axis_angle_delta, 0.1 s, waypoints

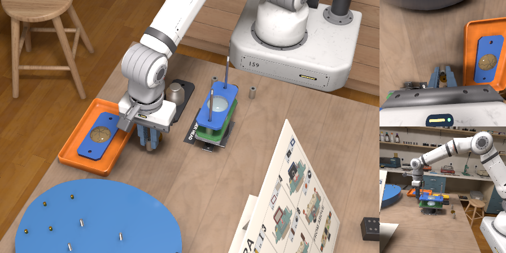R 614 -175 42, 1 0 -100, -4 -100 0, 15. Camera 1325 142 1011, -61 -19 -76, -32 95 2

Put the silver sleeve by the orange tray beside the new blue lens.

position: 0.1 -0.1 2.1; rotation: 0.36 0.14 0.92 0.8; gripper: 0.0
